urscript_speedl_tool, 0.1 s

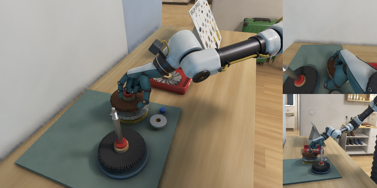R -58 354 416, -37 83 -42, -75 0 66, 41, tips 15 8 117, 15 86 118, 6 44 74, -10 40 66, -22 40 59. Base. Camera 1250, -4 62 78, 100 6 0

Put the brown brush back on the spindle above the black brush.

speedl(in_tool([-0.106, 0.122, -0.079, 0.00, 0.00, 0.00]), a=5)
rq_move(144)
set_thumb([0.000, 0.000, 0.000])
set_index([0.000, 0.000, 0.000])
set_middle([0.000, 0.000, 0.000])
set_ring([0.000, 0.000, 0.000])
set_little([0.000, 0.000, 0.000])
set_base([0.000, 0.000, 0.00])
